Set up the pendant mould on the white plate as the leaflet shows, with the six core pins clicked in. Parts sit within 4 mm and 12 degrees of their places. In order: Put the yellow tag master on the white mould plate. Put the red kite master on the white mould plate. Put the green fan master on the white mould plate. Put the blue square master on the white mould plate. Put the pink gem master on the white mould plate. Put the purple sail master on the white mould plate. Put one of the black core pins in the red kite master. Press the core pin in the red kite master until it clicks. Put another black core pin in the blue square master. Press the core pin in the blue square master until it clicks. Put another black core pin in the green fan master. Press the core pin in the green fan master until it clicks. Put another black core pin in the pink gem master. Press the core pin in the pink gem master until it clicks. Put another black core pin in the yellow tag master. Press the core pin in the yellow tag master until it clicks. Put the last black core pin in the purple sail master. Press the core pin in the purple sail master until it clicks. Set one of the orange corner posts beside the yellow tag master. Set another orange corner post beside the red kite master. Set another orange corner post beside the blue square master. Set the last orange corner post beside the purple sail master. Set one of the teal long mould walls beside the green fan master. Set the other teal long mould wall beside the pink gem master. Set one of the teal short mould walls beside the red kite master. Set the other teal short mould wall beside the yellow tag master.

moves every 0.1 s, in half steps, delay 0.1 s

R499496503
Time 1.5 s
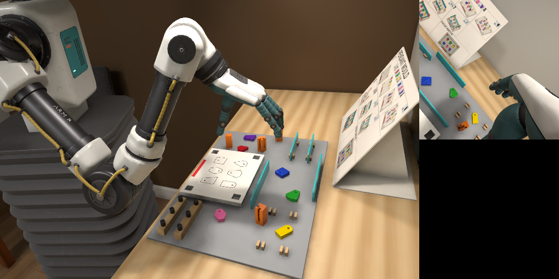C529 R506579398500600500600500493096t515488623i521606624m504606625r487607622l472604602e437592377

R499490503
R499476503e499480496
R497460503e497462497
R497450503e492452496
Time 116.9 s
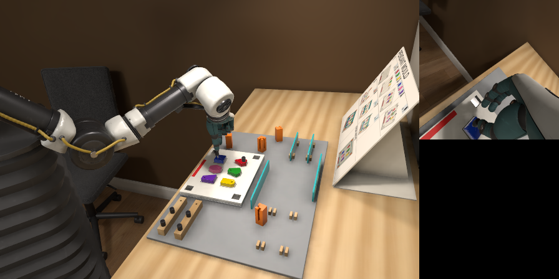C529 R487621457499600500505500600019t515530624i524564626m506564625r490541566l479539559e416583405

R498510501
R497512499
R496516499
R494524500
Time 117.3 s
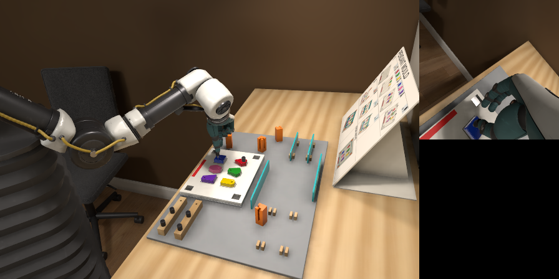C529 R488623457500600499505501600019t514530624i524564626m506564625r490541566l479539559e416583406

R494528502
hold
R494516502t502501501
hold
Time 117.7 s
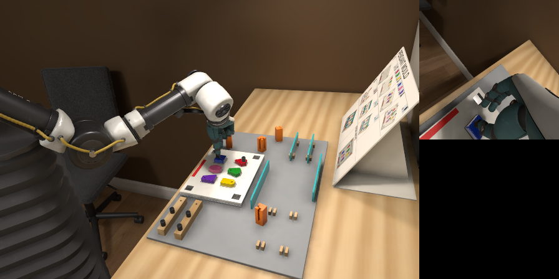C529 R488625457501600499505501600020t514529624i524564626m506564625r490541566l479539559e416583406

Rt502501501
hold
R494508502t503501501
R494494502
R492476494
R489456480t503501500
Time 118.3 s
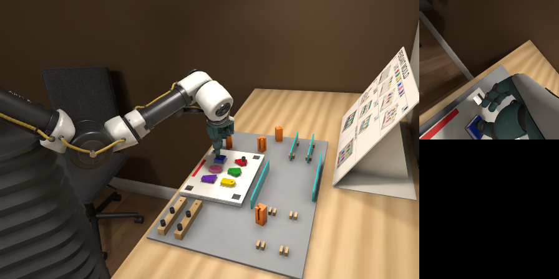C529 R487624457500600499505501600020t515529625i524564626m506564625r490541566l479539559e416583406

R481454449t500501499
R469470413t499500499
R462488386
R461496378t499499500
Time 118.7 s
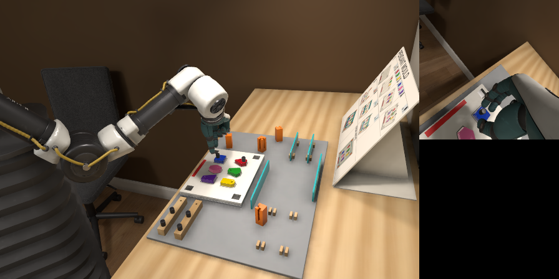C529 R483618445500600499505501600019t516530624i524564626m507564625r490541566l479539559e413587399

R463498377
R462498382
R460496382
R460496382
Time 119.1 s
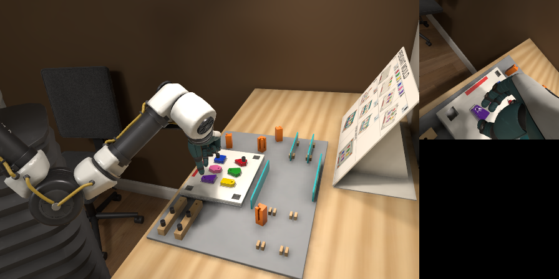C529 R476617421500600499505501600019t515530625i524564626m507564625r490541566l479539559e408594374

R461498384
R465502396
R473514418
R483528451
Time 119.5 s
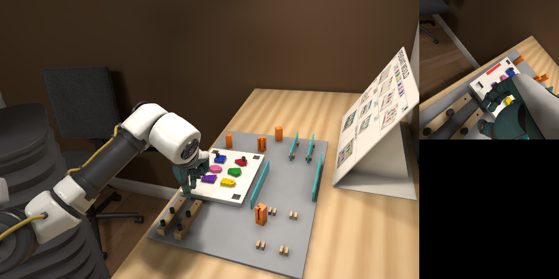C529 R469618398500600499505501600019t515530625i524564626m507564625r490541566l479539559e404587340

R493536479
R499538496
R501534502
R501530502
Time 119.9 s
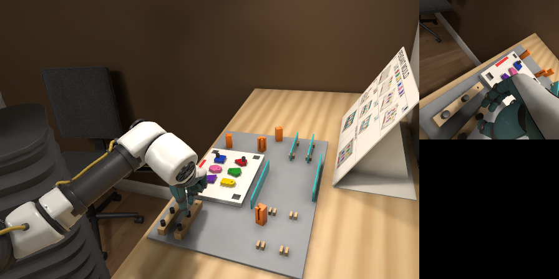C529 R468625394500600500505500600019t515530625i524564626m507564625r490541566l479539559e400583332

R498520501
hold
hold
R499498503
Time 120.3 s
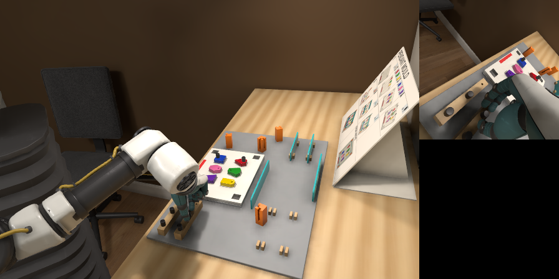C529 R468629394500600499505501600019t515530625i524564626m506564625r490541566l479539559e399585334

hold
Rt500506500i500494500m500495500
hold
Ri500494500m500495500
Rt500505500i500494500m500495500
